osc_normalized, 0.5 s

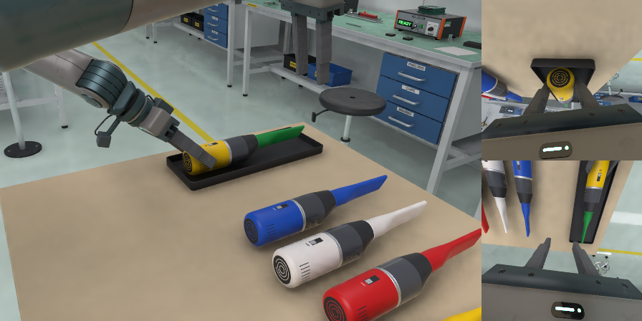R 786 -428 228, 13 -11 -98, 64 77 0, 56. L 690 -230 37, 48 -53 -69, 58 79 -21, 60. Camera -35 -584 466, 83 30 -47, 36 -93 4

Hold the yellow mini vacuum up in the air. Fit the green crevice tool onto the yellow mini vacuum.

[0.000, -0.001, 0.000, 0.000, 0.000, 0.000, 0.12, 0.004, 0.001, -0.006, 0.008, 0.007, 0.000, -0.18]
